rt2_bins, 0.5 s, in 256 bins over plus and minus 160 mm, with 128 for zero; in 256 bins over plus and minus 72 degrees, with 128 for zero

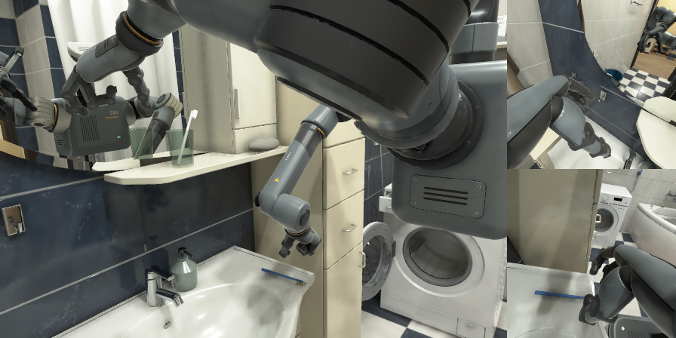R 463 -68 949, 46 -4 -89, -22 -97 -7, 21, tips 17 20 108, 26 72 109, 6 44 75, -13 40 66. L 503 388 1395, 52 -38 -76, -58 -81 0, 83, tips 17 3 124, 28 -96 125, 6 -97 125, -13 -41 67. Camera -62 674 1395, 65 -73 -21, -75 -66 -5

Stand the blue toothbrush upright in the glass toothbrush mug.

0 126 122 102 135 122 119 198 128 128 128 128 128 128 128 128 128 128 128 128 128 128 128 128 128 128 33 128 128 128 128 128 128 128 128 128 128 128 128
